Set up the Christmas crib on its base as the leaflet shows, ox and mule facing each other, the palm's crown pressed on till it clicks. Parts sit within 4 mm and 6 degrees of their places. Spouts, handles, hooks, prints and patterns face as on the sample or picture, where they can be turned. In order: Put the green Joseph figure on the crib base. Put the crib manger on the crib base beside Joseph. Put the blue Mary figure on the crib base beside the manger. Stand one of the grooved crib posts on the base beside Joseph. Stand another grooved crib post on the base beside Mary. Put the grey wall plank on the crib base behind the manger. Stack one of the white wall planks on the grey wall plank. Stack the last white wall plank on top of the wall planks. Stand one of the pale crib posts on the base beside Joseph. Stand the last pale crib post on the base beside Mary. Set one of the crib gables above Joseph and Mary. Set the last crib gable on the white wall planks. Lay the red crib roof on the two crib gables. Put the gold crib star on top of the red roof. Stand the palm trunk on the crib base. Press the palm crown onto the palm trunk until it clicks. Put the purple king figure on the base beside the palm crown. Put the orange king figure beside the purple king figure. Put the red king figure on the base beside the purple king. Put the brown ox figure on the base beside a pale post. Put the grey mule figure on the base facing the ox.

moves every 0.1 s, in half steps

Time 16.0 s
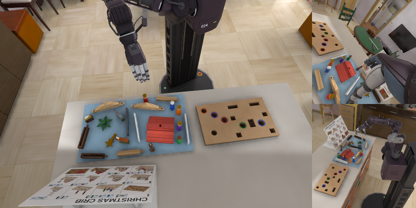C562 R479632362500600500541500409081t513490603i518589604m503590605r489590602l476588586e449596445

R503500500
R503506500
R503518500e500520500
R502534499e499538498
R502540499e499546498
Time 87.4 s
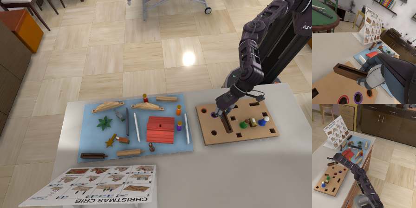C562 R566679332507598483407500462017t513524604i519553605m506554605r491535547l483533545e603640415

R523496487523472512500
R523496487523472512500
R524496486521470514500
R524496488523470515500
R524496488521470516500
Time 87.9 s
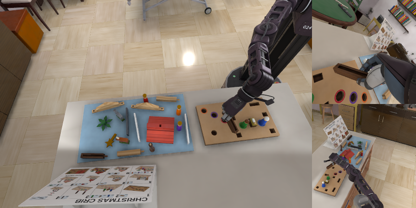C562 R571679329497600503420500439017t513524604i519553605m506554605r491535547l483533545e612637407

R526496487519472518500
R526496487518470519500
R525496490518470519500
R525498490518470519500
R527498489516472520500
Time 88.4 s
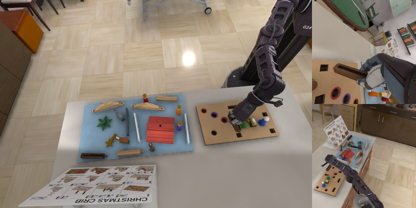C562 R577678326476595518442500419017t513524604i519553605m506554605r491535547l483533545e616637404

R527498489515472522500
R527498491512470521500
R527500491510470522500
R527500491510470522500e488498507
R527498491512472524500
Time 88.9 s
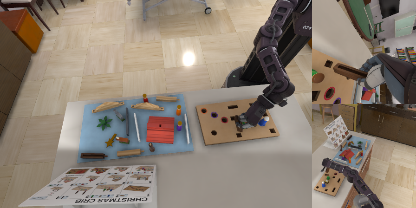C562 R582678324454587518463499407017t513524604i519553605m506554605r491535547l483533545e615638405

R527496491509472524500
R527496491507470525500
R525500493504470525500
R525500493504470525500
R525502493503470526500
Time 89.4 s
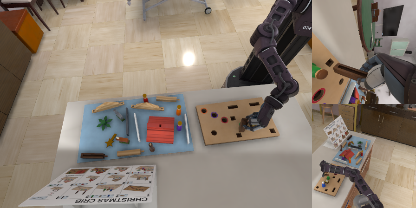C562 R587678321432573508488500401017t513524604i519553605m506554605r491535547l483533545e612638407

R525502493503472526500
R523510494502474524500
R522518495499476521500
R513530497498482514500
R507538499499490508500
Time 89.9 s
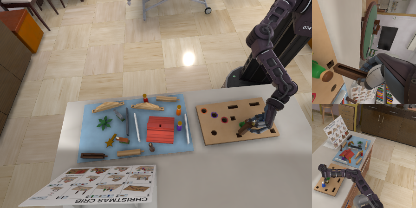C562 R592682319419558491511500401017t513524604i519553605m506554605r491535547l483533545e609641410

R506528501
hold
hold
hold
hold
R502500499499498498500
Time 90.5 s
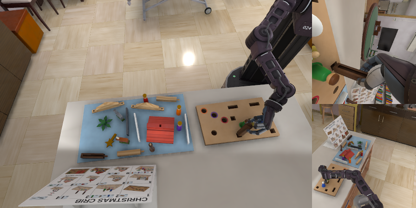C562 R592685319419558490512500401017t513524604i519553605m506554605r491535547l483533545e609643410

R502502499
R500506500
R503508500
R503510500
R503510500
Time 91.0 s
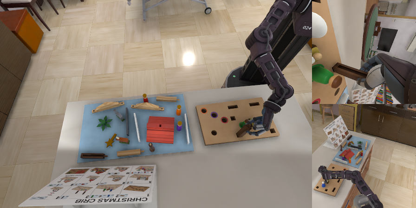C562 R592687318419558489513499401017t513524604i519553605m506554605r491535547l483533545e609644409

R501510502
R501508502
R501508502
R501510502
hold
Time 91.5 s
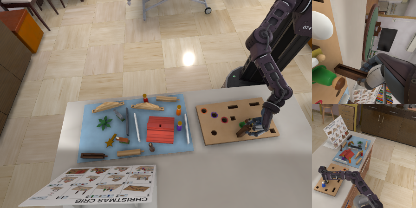C562 R592689318419558489513499401017t512524604i519553605m506554605r491535547l483533545e610645409

R501496502
hold
hold
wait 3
R501500502t501513497i500494498m499494498r500499507l500500505
R503504503t503529488i499486495m499486494r500499505l500501503
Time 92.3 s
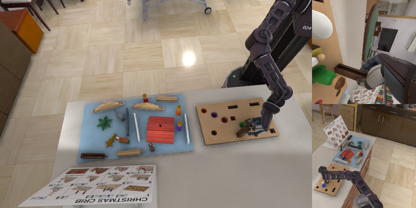C562 R592689318419558489513499401017t512524604i519553605m506554605r491534549l483532546e610645409

R503508503t506542476i497478490m499479489r500500502l500501500
R503510503t507542475m499478488r500500498
R501514502t508542475i496477490
R501516502r500500498l500500498
R501518502r500501498
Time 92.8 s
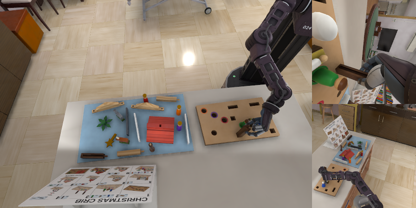C562 R592690318419558489513499401016t510525604i518553605m503553605r492534550l482533546e610646409

R501518502i498477489l500501498
R500520500
R500520500
R501520502t510542474r500501499l500501499
R500500500
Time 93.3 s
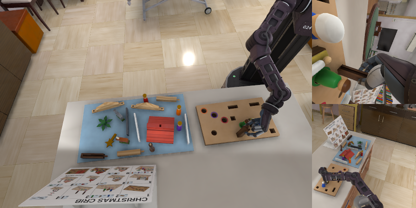C562 R592691318419557489513498401015t510525604i522552605m503553605r492535548l482535544e611648409

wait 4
Ri493476489r500501499
R503498500500500500500
hold
hold
R501498502
Rt507532485i496483493m500484493
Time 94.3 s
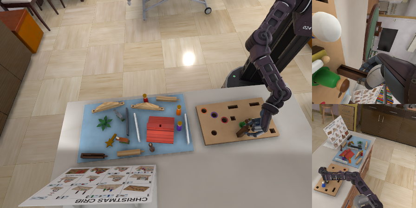C562 R592691318419558489513499401016t511525604i521553605m504553605r492536547l481535543e610647409

Rt502510497i499495498m500495498
Rt500499500i501501500m500501500
Rt500497500i501503500m501503500
Rt501494500i500505500m500505500
Rt502491500i500509500m501510500r500499501l500500502
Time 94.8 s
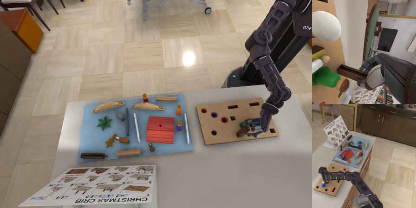C562 R592691318419558489513499401021t510522604i521555606m503556605r492536547l481535543e610647409

Rt502493500i499507500m501507500r500498505l501498504
Rt501497500i499504500m502503500r500499504l500499503
Rt500501500i499500500r500499506l501499504
Rl500499503
R501494502t500501500r500499504
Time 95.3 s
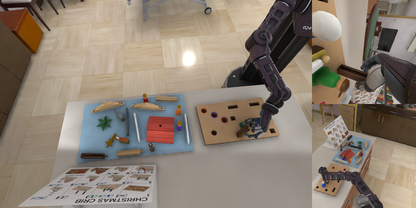C562 R592691318419558489513499401034t512516604i520562606m505562605r492534553l482533548e610647409

R501478502
R503458503l501500501
R503436503
R503424500
R503428500
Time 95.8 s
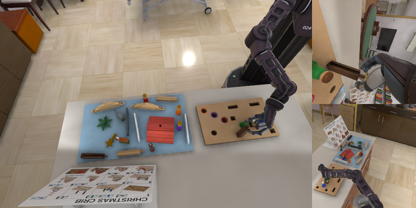C562 R592679318419558489513499401034t512516604i520562606m505562605r492534555l482533550e608641410

R504442502
R501466502
R501488502
R501498502
hold
hold
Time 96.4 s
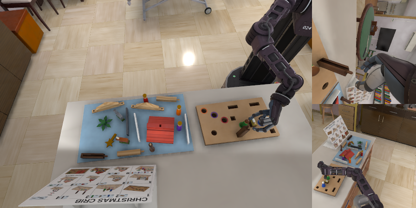C562 R592672318419558489513499401034t512516604i520562606m505562605r492534555l483533550e608638411

B501497501
B501492502
B502486504
B503481505
B505476507
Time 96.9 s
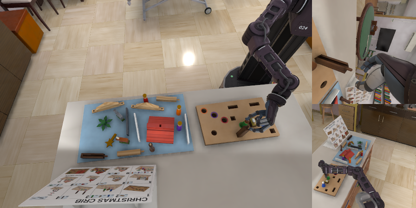C562 R588672318419558488514499401034t512516604i520562606m505562605r492534555l483533550e603638410

B506471508
B506466510
B507461511
B508457512
B509453513
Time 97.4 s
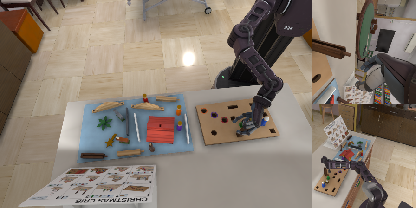C562 R574672315420558485518499402034t512516604i520562606m505562605r492534555l483533550e586638408

B510449515
B511446516
B511443516
B511439517
B512438518
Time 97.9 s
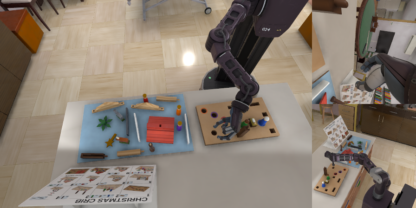C562 R555672310421558481523499403034t512516604i520562606m505562605r492534555l483533550e561638404

B513435519
B513434519
B513433519
B513432519
B513430520
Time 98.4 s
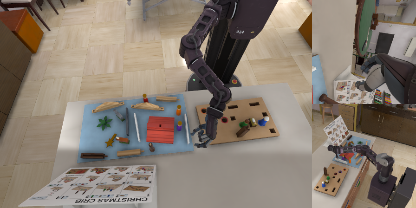C562 R529672301423558474531499405034t512516604i520562606m505562605r492534555l483533550e530638396

B513431520
B513432519
B514432519
B513435518
B513436519
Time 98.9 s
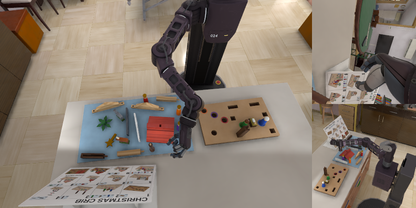C562 R505672292425558469537499407034t512516604i520562606m505562605r492534555l483533550e499638386

B512437518
B511440517
B510443516
B510447515
B510450514
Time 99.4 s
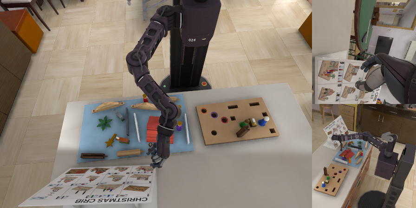C562 R485672282427558464543499410034t512516604i520562606m505562605r492534555l483533550e473638376

B509454513
B508458512
B507462511
B506467510
B505472508
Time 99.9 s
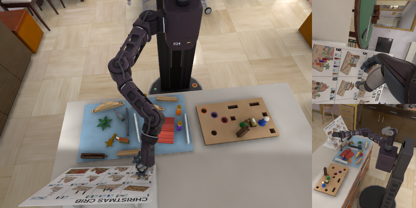C562 R472672275428558462547499412034t512516604i520562606m505562605r492534555l483533550e456638368

B504478506
B503483505
B502488504
B501493502
hold
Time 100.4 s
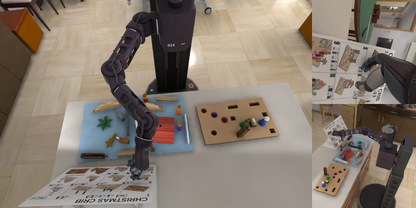C562 R468672273429558461548499412034t512516604i520562606m505562605r492534555l483533550e449638364

hold
hold
hold
hold
R473498514502508496500
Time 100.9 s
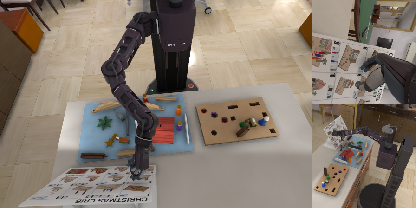C562 R468672273429558461548499412034t512516604i520562606m505562605r492534555l483533550e449638364

R444496527505516491500
R421494536506524485500
R408494538506528482500
R403496542506530482500
R401496543506530482500e447492533
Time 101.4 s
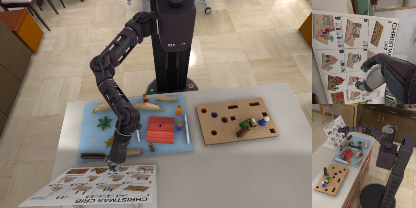C562 R445672283431570481526499403034t512516604i520562606m505562605r492534555l483533550e437637371

R403500542505530481500e451494532
R403508539505530481500e455498534
R410530539503528482500e461510531
R420550534502524486500
R442570526501518489500
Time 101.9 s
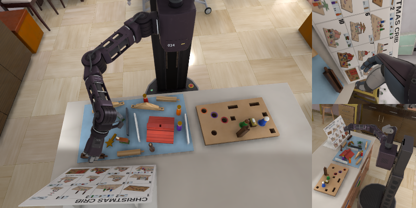C562 R424678291440580498504500400034t512516604i520562606m505562605r492534555l483533550e426638379

R461582519499512493500
R480584511499506496500
R492580506
R498562504
R500546503
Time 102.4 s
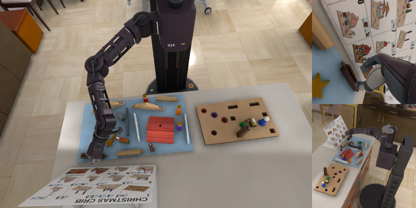C562 R418699294443582501498500400034t512516604i520562606m505562605r492534555l483533550e425647380

R501524502
hold
hold
hold
hold
R504514502500502500500
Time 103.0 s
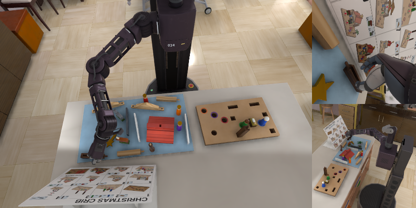C562 R418702294443582501498500400034t512516604i520562606m505562605r492534555l483533550e425649380

R504530502
R504532502e509510492
R500524503
R501512502
hold
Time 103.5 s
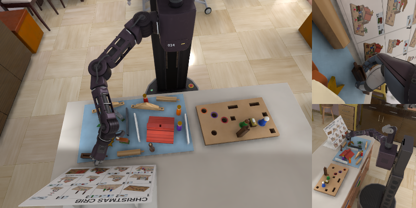C562 R418708294443582501498500400034t512516604i520562606m505562605r492534555l483533550e427651379

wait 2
Rt500505500i500494500m500495500
hold
Ri500494500m500495500
Rt500504500i500494500m500495500
Rt500504500i500494500m500495500
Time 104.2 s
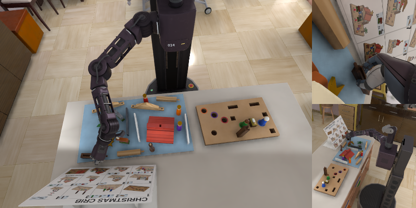C562 R418708294443582501498500400022t512521604i520555606m505556605r492534555l483533550e427651379

Rt500504500i500493500m500495500
Rt500499500i500499499m500494500
Rt501506499i499496499m500498499
Rt502515496i499493497m499495497r500500498l500500499
Rt503523493i498490497m499493496l500500498
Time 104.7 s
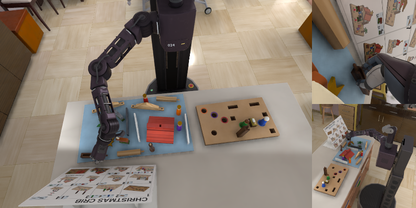C562 R418708294443582501498500400019t512521605i520552606m506553606r492534555l483533550e427651379

R503484503t502522492i498489496m499491496r500500497
R503460503t502522493i498488496l501500498
R501432502m500490496r500500498l501500498
R501408502r500500498
R501394502r500500498l500500498
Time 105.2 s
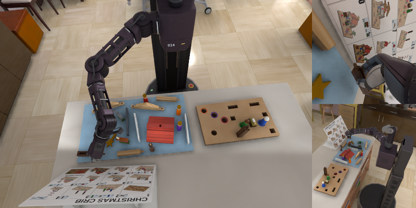C562 R418699294443582501498500400017t512523604i520552606m505552605r492534552l483533547e425646380

R501388502
R507388502r500500498l500500498e494452502
R514390502500500497500e502452499
R530396502501502492500e508454494
R552408501499504483500r500501498l500501499e514454492
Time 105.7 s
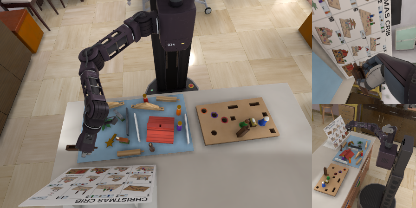C562 R421668294445584502497500400017t512523604i520552606m505552605r492533549l483533544e424634380

R575426501498504476500e520446487
R591448501498504468500e521448488
R599470502497506464500e521452491
R602488502498506463500r499501499l500501499e522460490
R604494501497506461500e519472492
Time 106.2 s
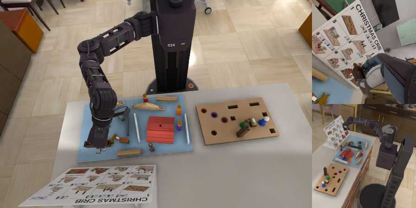C562 R441657294468595502493500400017t512523604i520552606m505552605r492534548l482534543e429622377

R604498501496506463500e518488488
R603498504496506463500
R605500503496506463500
R602500502496506463500
R602500502494504464500
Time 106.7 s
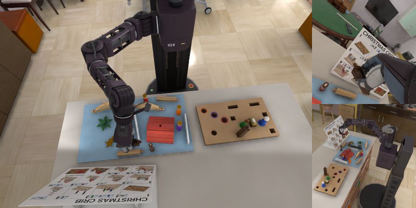C562 R472657295504600500487500401017t512523604i520552606m505552605r491535547l482535543e434621374

R591498504495504468500e517508486
R577500503496504473500e514502492
R552498501497502480500e509504492
R525498503
R507498502499500498500
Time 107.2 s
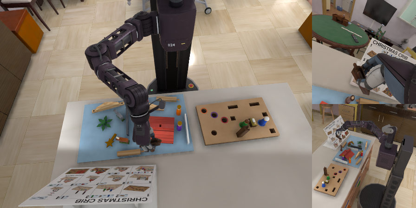C562 R489657295524597497485500401017t512523604i520552606m505552605r491535547l482535543e437623371

hold
hold
Rr500501500l501499502
hold
Rl501499502
Rl501498501
hold
Rl501498501
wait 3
B500502504
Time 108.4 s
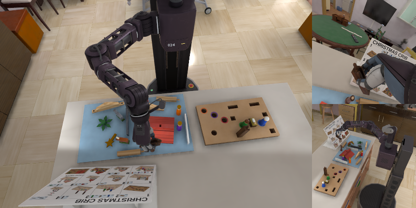C562 R489657295524597496485500401017t512523604i520552606m505552605r492536547l483532545e437623371

B501507516
B502515532
B502523549
B503528560
B503531568
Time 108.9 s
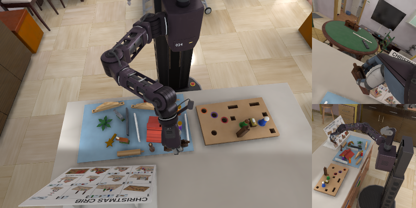C562 R514657293525597499496500400017t512523604i520552606m505552605r492536547l483532545e459623362

B503531568
B502530565
B502527559
B502522548
B502514531
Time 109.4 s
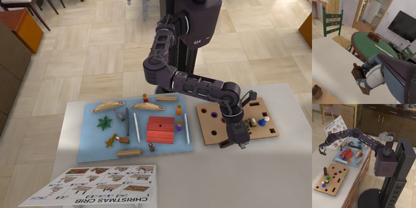C562 R569657299524597505519500402017t512523604i520552606m505552605r492536547l483532545e496623353

B501506514
hold
hold
hold
hold
